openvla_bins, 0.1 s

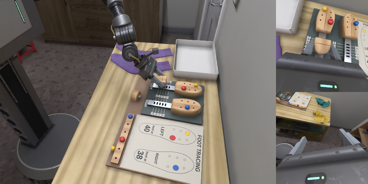R -667 122 447, 81 51 28, 5 41 -91, 110. L 116 -53 1004, 73 60 33, -25 69 -68, 47. Base. Camera 1558, -3 -71 -70

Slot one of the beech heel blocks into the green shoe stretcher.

128 128 128 128 128 128 255 128 128 129 128 128 128 88 128 128 128
